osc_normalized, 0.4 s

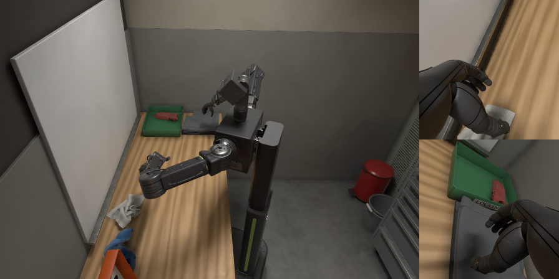R 412 -526 203, 0 0 -100, 98 -18 0, 50, tips 13 8 104, 18 71 105, 3 71 105, -11 71 102, -23 73 92. L 488 159 172, 0 -2 -100, -95 32 -1, 59, tips 12 -3 104, 18 -76 105, 3 -75 105, -11 -76 102, -23 -74 92. Base. Camera -206 1108 1254, 28 -76 -59, -93 -36 2

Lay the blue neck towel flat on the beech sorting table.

[0.000, 0.004, 0.002, 0.000, 0.000, 0.000, -0.23, 0.000, 0.000, 0.000, 0.000, 0.000, 0.000, 0.000, 0.000, 0.000, 0.000, 0.000, 0.000, 0.000, 0.000, 0.000, 0.001, 0.003, -0.001, 0.000, 0.000, 0.000, -0.48, 0.000, 0.000, 0.000, 0.000, 0.000, 0.000, 0.000, 0.000, 0.000, 0.000, 0.000, 0.000, 0.000, 0.000, 0.000, -0.036, 0.293, -0.097]
